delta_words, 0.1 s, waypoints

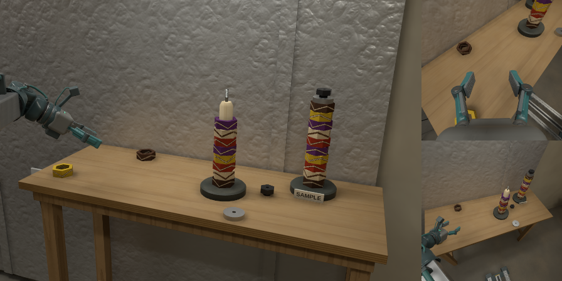R -323 380 1141, 75 57 34, 42 -1 -91, 70. Camera 506, 1 31 95, 100 -3 0

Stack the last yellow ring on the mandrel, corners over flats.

R left 90 down 30 away 10 ccw 13
